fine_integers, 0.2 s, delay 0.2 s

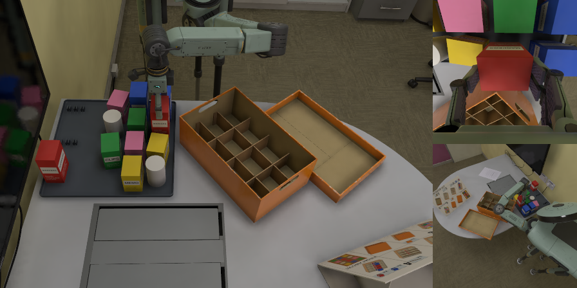R 534 -256 173, 0 0 -100, -94 33 0, 75. Base. Camera 1389 -469 1098, -55 28 -79, 37 93 6
53402,-25586,17253,18167,-25593,29,7485,0,0,0

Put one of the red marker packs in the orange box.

53736,-25051,25836,18371,-25433,20,7219,9,12,1
